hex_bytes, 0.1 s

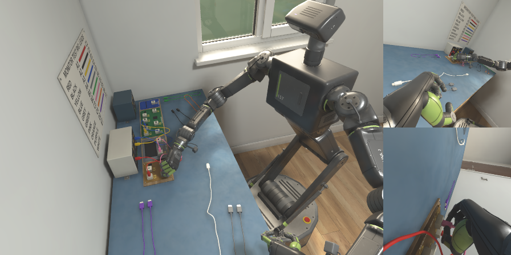R -221 861 706, -84 51 -19, 21 -3 -98, 1, tips 16 35 106, 18 57 109, 7 45 62, -11 43 56, -22 42 51. L 214 762 351, 14 50 85, 99 0 -16, 16, tips 17 -25 106, 17 -68 108, 6 -44 74, -10 -40 66, -22 -39 60. Base. Camera 898, -6 65 76, 100 9 0

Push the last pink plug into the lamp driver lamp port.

7D78087F08137FD7DFFFF8008008008008008008008008008008008008008008007FD7FC7FF800800800D5A800800800800800800800800800800800800800800800800800800
